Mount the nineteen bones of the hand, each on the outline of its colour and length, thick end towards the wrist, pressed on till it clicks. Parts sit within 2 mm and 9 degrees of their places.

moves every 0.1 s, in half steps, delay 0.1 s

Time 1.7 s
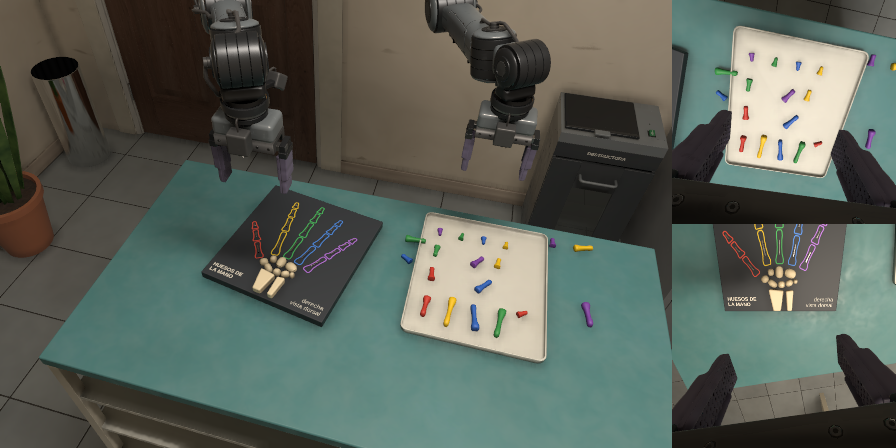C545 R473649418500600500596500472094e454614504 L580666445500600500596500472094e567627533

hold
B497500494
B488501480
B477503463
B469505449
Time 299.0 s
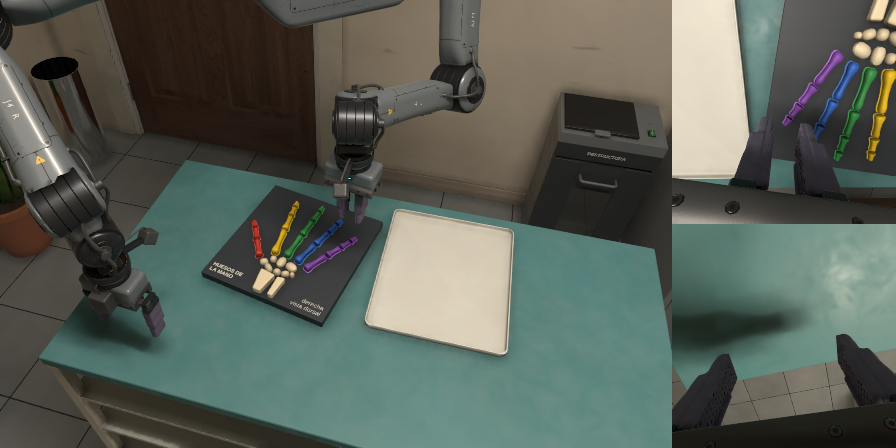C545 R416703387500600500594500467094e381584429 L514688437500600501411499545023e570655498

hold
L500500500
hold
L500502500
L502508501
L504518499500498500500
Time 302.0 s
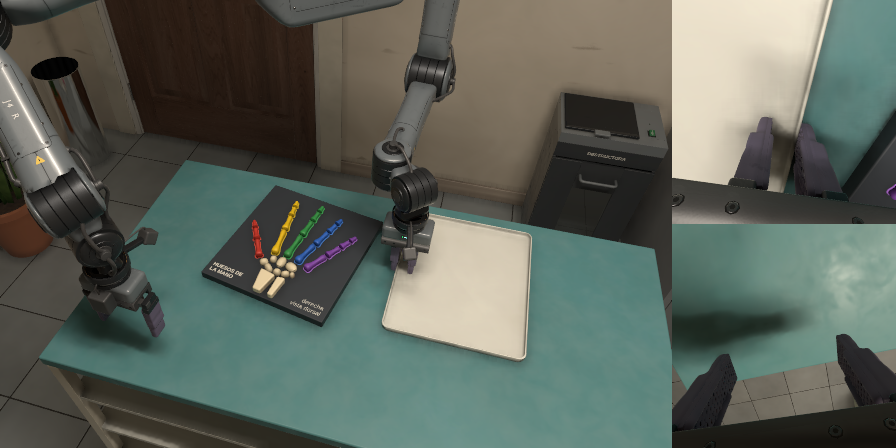C545 R416703387500600500594500467094e381584429 L542722433499600501404499528024e558659516

L534500493
L525500494
L517500495
L510500497
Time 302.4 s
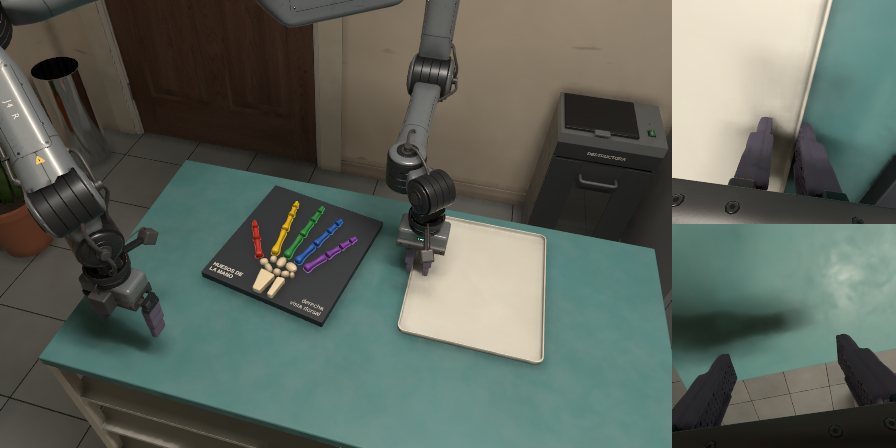C545 R416703387500600500594500467094e381584429 L549722432499600501404499529024e559659516

hold
hold
hold
L496490501
L490480503
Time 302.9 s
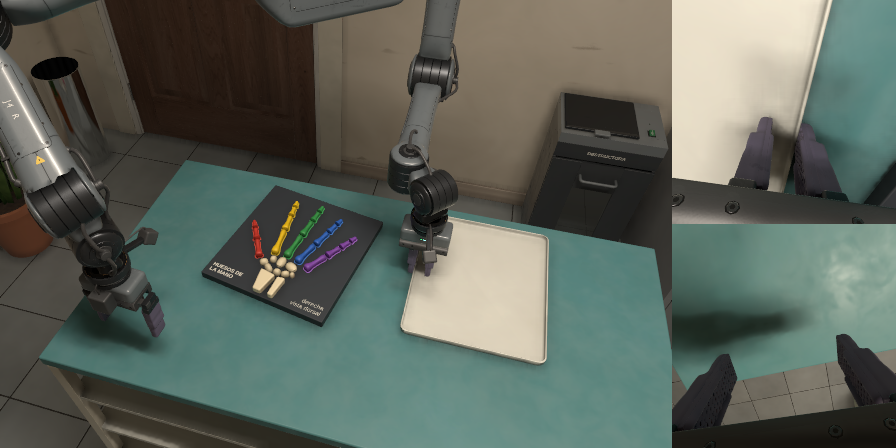C545 R416703387500600500594500467094e381584429 L550722431500600501404499529023e559659516

L490480503
L497480501
L500470500
L501458498500498500540
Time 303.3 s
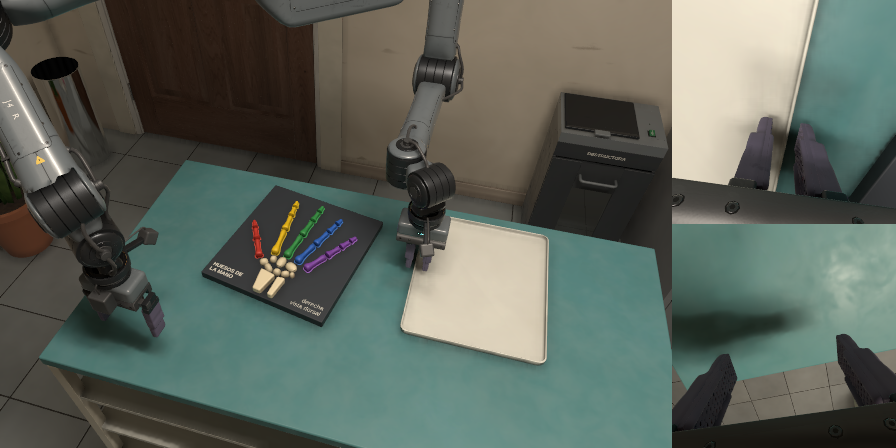C545 R416703387500600500594500467094e381584429 L548718432500600500404500529023e563659516

L504446501500498500540
L506438502500500500540
L511436506500500500540
L513438506500500500540e542494494
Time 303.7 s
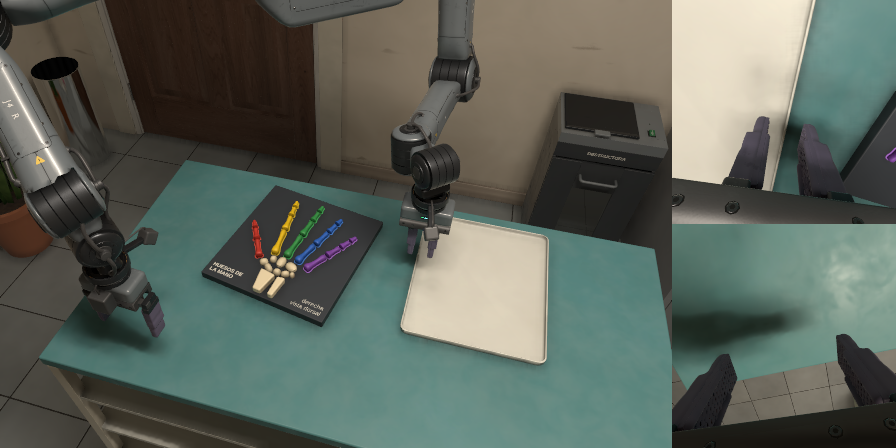C545 R416703387500600500594500467094e381584429 L549706432500600500404500528036e572658513

L513444506502500501540
L511452504502500501531
L508466503
L504480501
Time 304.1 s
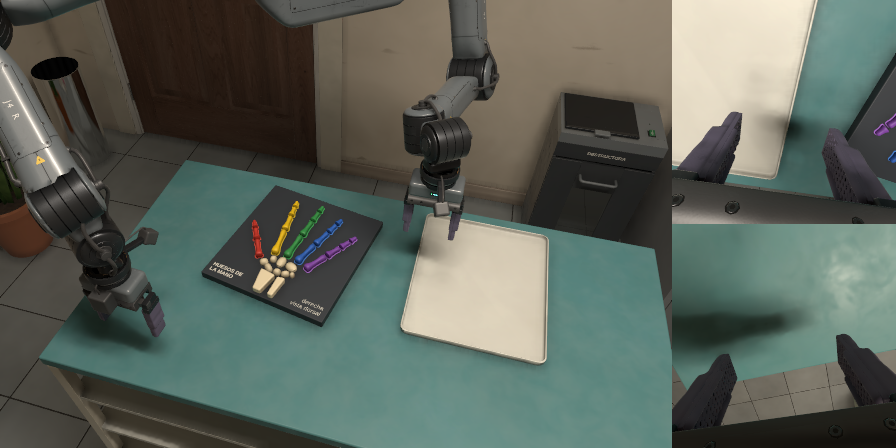C545 R416703387500600500594500467094e381584429 L552694433500600500404500528083e581657512

L502492501
hold
L500500500
hold
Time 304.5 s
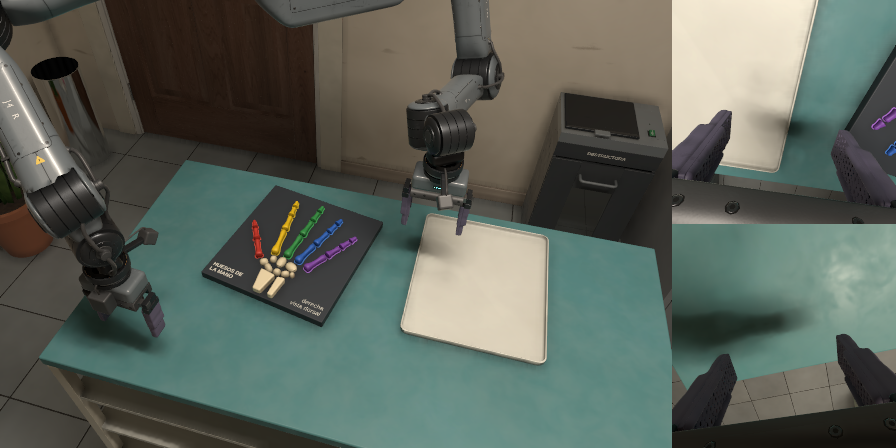C545 R416703387500600500594500467094e381584429 L553691434500600500404500528094e583656511

hold
hold
hold
hold
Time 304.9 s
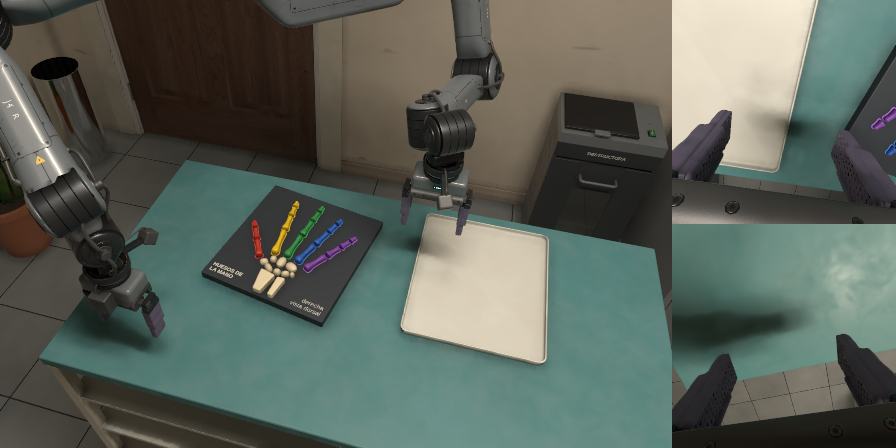C545 R416703387500600500594500467094e381584429 L552691434500600500404500528094e583656511

hold
hold
hold
hold
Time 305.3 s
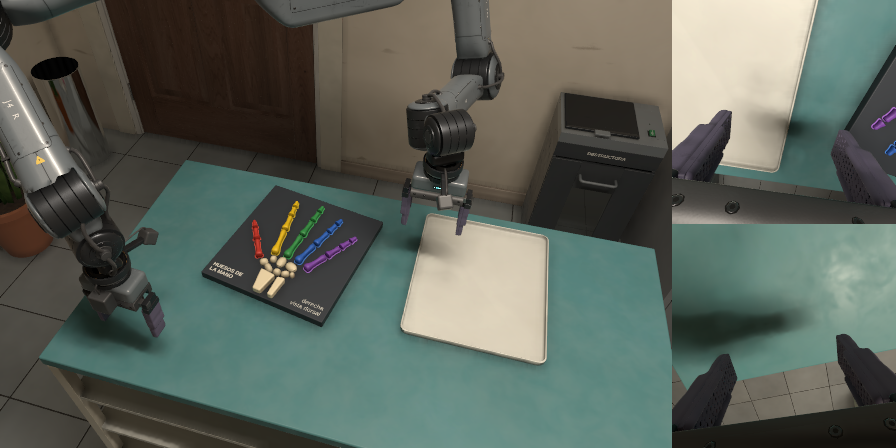C545 R416703387500600500594500467094e381584429 L552691434500600500404500528094e582656511

done
